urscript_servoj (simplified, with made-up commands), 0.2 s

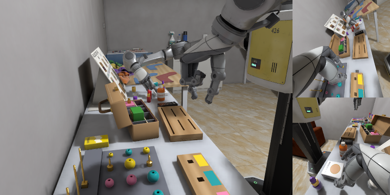R joints 45 65 -51 67 -58 103 113, 490 -378 37, -59 -1 -81, 3 100 -3, 48, tips 12 7 133, 17 95 135, 6 47 80, -11 44 71. L joints 113 97 -108 132 115 -41 -14, 504 287 204, 0 0 -100, -50 87 0, 13, tips 15 -30 134, 16 -71 136, 7 -47 79, -11 -43 71. Torso joints 627. Base. Camera 698 730 354, -13 -94 -31, -99 15 -3
right: servoj([0.7819, 1.1408, -0.8943, 1.1714, -1.0097, 1.7948, 1.9650])
right: rq_move(138)
right: set_thumb([0.012, 0.007, 0.133])
right: set_index([0.017, 0.095, 0.135])
right: set_middle([0.006, 0.047, 0.080])
right: set_ring([-0.011, 0.044, 0.071])
left: servoj([1.9665, 1.6966, -1.8766, 2.3105, 2.0041, -0.7185, -0.2397])
left: rq_move(223)
left: set_thumb([0.015, -0.030, 0.134])
left: set_index([0.016, -0.071, 0.136])
left: set_middle([0.007, -0.047, 0.079])
left: set_ring([-0.011, -0.043, 0.071])
set_torso([0.627])
set_base([0.000, 0.000, 0.0000])

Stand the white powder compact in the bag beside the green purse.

right: servoj([0.7657, 1.1243, -0.9031, 1.1505, -1.0205, 1.7768, 1.9401])
right: set_middle([0.007, 0.047, 0.080])
left: set_index([0.016, -0.072, 0.135])
left: set_middle([0.007, -0.047, 0.080])
set_base([0.000, 0.000, -0.0002])
